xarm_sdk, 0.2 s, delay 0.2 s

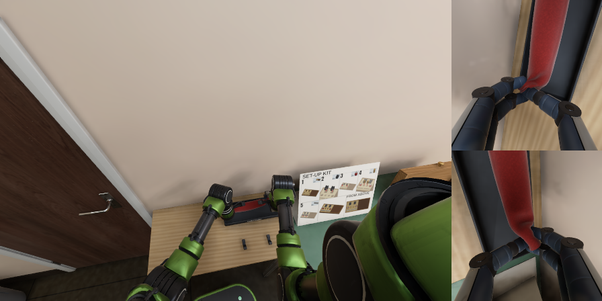R 460 -356 947, 46 -5 -88, 88 -10 47, 0, tips 0 -4 141, 12 9 145, -12 5 144. L 485 -148 947, 45 -20 -87, -89 2 -46, 0, tips 0 2 141, 12 -8 146, -12 -2 143. Base. Camera 110 -25 1828, 63 -19 -75, -29 -96 0
right.set_servo_cartesian([460.3, -356.5, 947.0, 152.2, -0.4, 83.7])
right.set_gripper_position(0)
right.move_thumb(0.0, -4.3, 140.6)
right.move_index(11.5, 9.3, 145.4)
right.move_middle(-11.5, 5.0, 143.8)
left.set_servo_cartesian([485.3, -147.8, 947.2, -152.0, -9.7, -96.2])
left.set_gripper_position(0)
left.move_thumb(0.0, 1.7, 140.8)
left.move_index(11.5, -8.1, 145.9)
left.move_middle(-11.5, -2.1, 143.2)
base.move(0.0, 0.0, 0.0)

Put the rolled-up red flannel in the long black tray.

right.set_servo_cartesian([456.3, -390.1, 944.0, 152.2, 0.0, 83.5])
right.move_thumb(0.0, 10.9, 132.1)
right.move_index(11.5, -8.0, 136.9)
right.move_middle(-11.5, -7.2, 137.3)
left.set_servo_cartesian([480.5, -182.1, 944.9, -152.0, -10.1, -96.3])
left.move_thumb(0.0, -14.2, 131.5)
left.move_index(11.5, 9.6, 136.4)
left.move_middle(-11.5, 9.7, 137.0)
base.move(0.1, 0.0, 0.0)
